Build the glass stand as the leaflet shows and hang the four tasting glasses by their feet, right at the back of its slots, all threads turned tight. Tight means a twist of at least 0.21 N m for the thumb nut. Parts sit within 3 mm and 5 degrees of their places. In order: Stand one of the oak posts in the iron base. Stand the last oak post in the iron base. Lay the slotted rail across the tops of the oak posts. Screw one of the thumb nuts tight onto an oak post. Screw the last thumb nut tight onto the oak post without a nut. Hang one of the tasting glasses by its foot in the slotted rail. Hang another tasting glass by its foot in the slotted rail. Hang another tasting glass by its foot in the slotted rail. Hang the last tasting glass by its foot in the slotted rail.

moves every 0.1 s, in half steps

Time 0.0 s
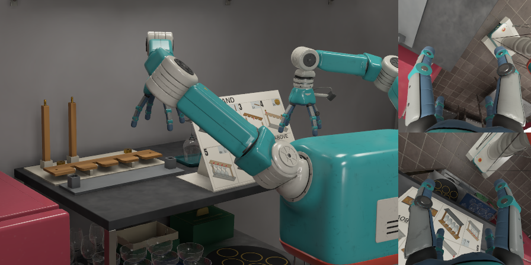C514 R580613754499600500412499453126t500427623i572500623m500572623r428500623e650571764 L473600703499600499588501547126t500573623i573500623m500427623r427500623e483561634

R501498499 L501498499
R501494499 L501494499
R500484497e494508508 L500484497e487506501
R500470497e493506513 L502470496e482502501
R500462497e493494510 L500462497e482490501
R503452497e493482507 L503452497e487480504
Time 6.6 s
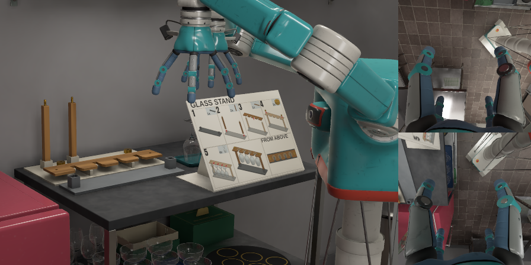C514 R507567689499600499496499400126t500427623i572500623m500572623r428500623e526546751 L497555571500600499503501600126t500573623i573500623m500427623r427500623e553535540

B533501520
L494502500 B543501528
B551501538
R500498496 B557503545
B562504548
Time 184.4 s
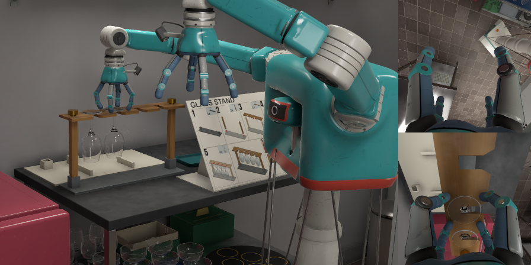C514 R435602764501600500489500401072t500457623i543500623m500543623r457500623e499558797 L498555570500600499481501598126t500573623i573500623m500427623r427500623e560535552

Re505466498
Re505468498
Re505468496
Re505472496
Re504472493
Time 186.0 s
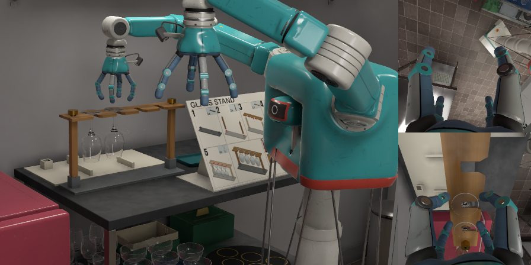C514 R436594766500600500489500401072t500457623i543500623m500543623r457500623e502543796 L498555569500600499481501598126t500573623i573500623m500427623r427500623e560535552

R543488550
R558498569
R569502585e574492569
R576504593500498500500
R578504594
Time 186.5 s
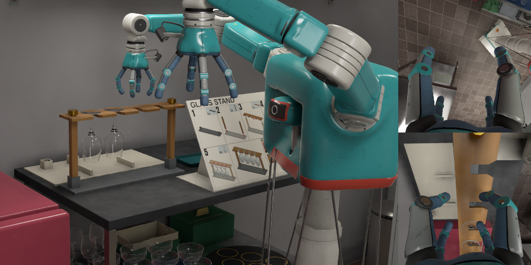C514 R452593785500600500489500401072t500457623i543500623m500543623r457500623e519542813 L498555570500600499481501598126t500573623i573500623m500427623r427500623e560535552

R577504596500496500500
R577504596500494500500
R578504594500494500500
R580504595501494498500
R577504596501492498500
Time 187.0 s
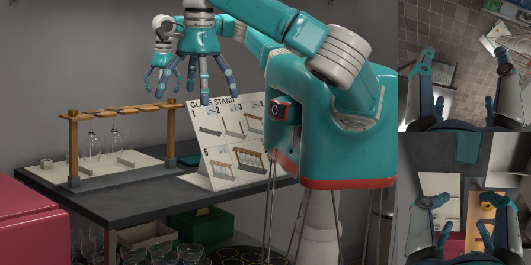C514 R473595811500600500494500400072t500457623i543500623m500543623r457500623e544544825 L498555570500600499482501598126t500573623i573500623m500427623r427500623e560535552

R573504594500492500500
R570506588500494500500
R564510577500494500500
R553518564500490500500e550510505
R541528550500490500500
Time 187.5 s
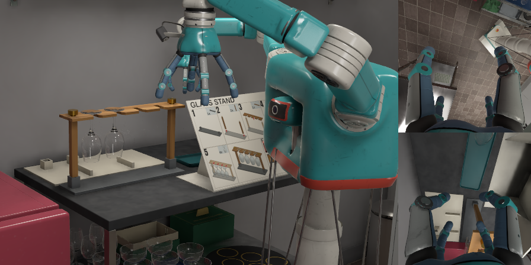C514 R491598833500600500502500400072t500457623i543500623m500543623r457500623e563545829 L498555570500600499482501598126t500573623i573500623m500427623r427500623e560535552

R527540534500494500500
R518546521501498498500
R508540509
R503528504
R502514501
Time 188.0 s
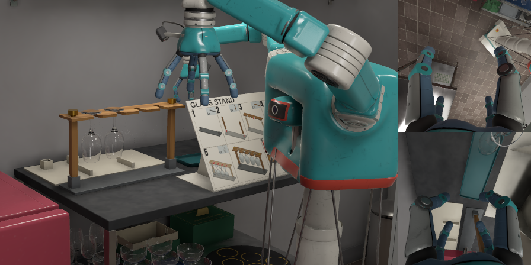C514 R495608838500600500504500400072t500457623i543500623m500543623r457500623e566546829 L498555570500600499482501598126t500573623i573500623m500427623r427500623e560535552

hold
hold
hold
B497500495
B487500481
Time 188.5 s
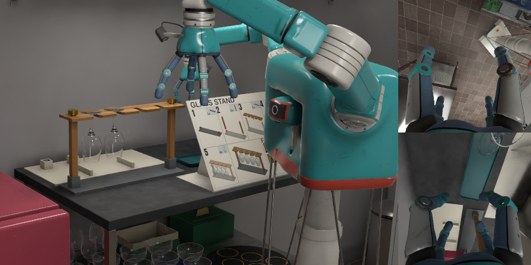C514 R495610839500600500504500400072t500457623i543500623m500543623r457500623e566546829 L498555570500600499482501598126t500573623i573500623m500427623r427500623e560535552

B476501463
R514496503 L512492504 B469500452
R512496504 B470499451
L497500501 B477497456
B488498470
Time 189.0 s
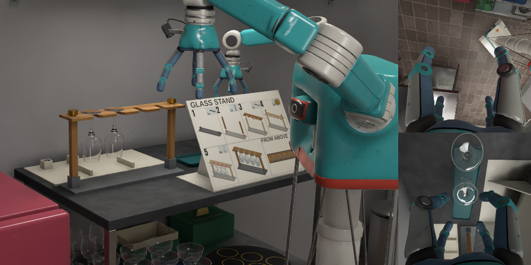C514 R532610852500600500490500400072t500457623i543500623m500543623r457500623e599546831 L498555585500600499495501600126t500573623i573500623m500427623r427500623e556535558

R493500497
L500500494
R499496497
hold
hold
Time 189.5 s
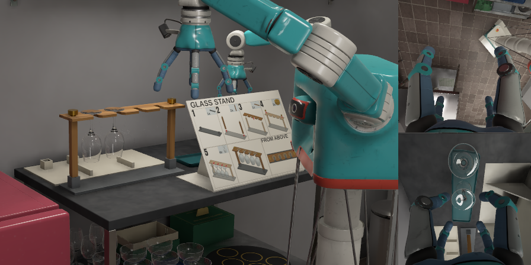C514 R535610852500600500489500401072t500457623i543500623m500543623r457500623e603546831 L497555586500600499497501600126t500573623i573500623m500427623r427500623e555535559

hold
hold
hold
hold
R503506497 B500500500
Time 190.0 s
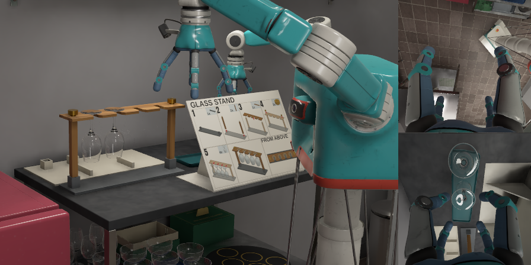C514 R534610852500600500489500401072t500457623i543500623m500543623r457500623e603546831 L496555586500600499497501600126t500573623i573500623m500427623r427500623e555535559

R502516494
R501522496
R500522500
R500512500
hold
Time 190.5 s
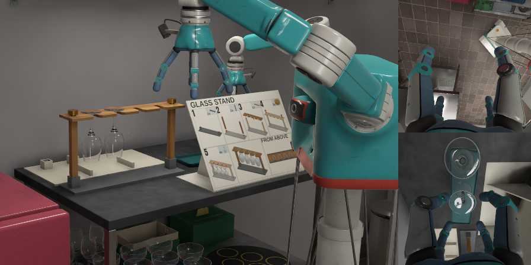C514 R534615851500600500489500401072t500457623i543500623m500543623r457500623e602546831 L496555586500600499497501600126t500573623i573500623m500427623r427500623e555535559

hold
R502498501
hold
hold
R499510502
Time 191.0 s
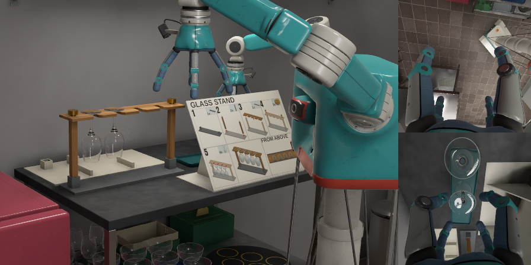C514 R534615851500600500489500401072t500457623i543500623m500543623r457500623e602546831 L496555586500600499497501600126t500573623i573500623m500427623r427500623e555535559

R496522505
R496530505
R499532504
R500526500
R502518501
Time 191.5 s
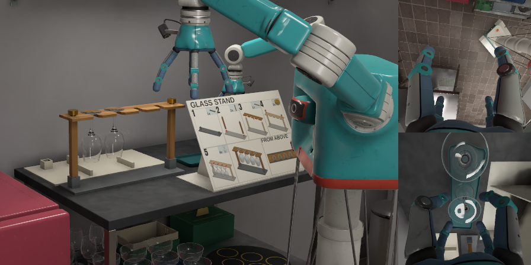C514 R533623852500600500489500401072t500457623i543500623m500543623r457500623e599546832 L496555586500600499497501600126t500573623i573500623m500427623r427500623e555535559

R502508501
hold
R501498498
Rt500504500i496500500m500496500r504500500
Rt500511500i489500500m500489500r511500500
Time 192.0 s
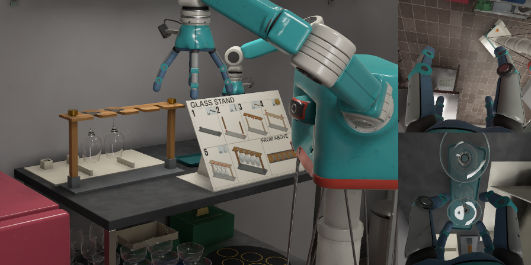C514 R533624852500600500489500401069t500459623i542500623m500542623r458500623e599546832 L496555586500600499497501600126t500573623i573500623m500427623r427500623e555535559

Rt500504499i494500499m500494499r506500499
Rt500502500i498500500m500498500r502500500
Rt500502499i498500499m500497499r502500499
Rt500505500i494500499m500494499r506500499
hold
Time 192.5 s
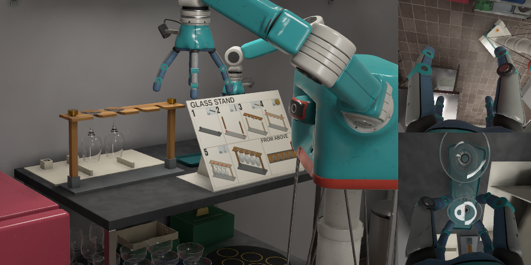C514 R533624852500600500489500401060t500464623i537500623m500538623r463500623e599546832 L496555586500600499497501600126t500573623i573500623m500427623r427500623e555535559

Rm500494499
hold
Rm500494499
hold
R502496501
